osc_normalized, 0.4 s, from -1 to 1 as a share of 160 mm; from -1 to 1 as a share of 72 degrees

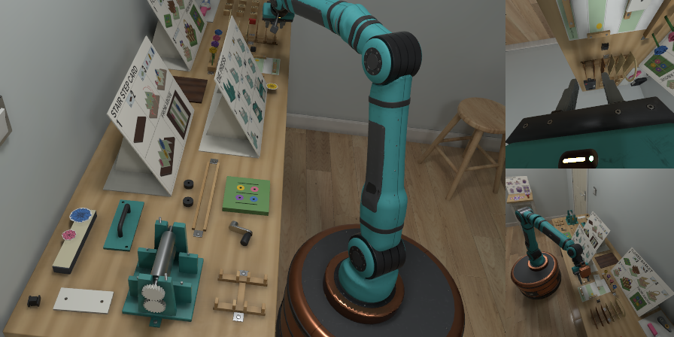R 132 -853 978, -16 -61 -77, 97 -26 0, 43. Camera 801 752 1783, -28 -69 -66, -95 30 9

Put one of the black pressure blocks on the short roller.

[0.209, -0.409, -0.339, 0.001, 0.000, -0.089, 0.21]
